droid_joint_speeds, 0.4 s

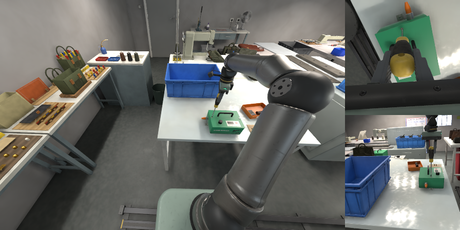R joints 38 32 39 81 -20 74 -74, 588 -124 258, 0 0 -100, 97 -24 0, 31. Torso joints 451. Base. Camera 13 152 703, 69 2 -72, 2 -100 0

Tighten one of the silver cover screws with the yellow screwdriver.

[0.20, 0.12, 0.36, 0.00, -0.24, 0.08, -1.76, 0.80, 0.000, 0.000, 0.000, 0.000]
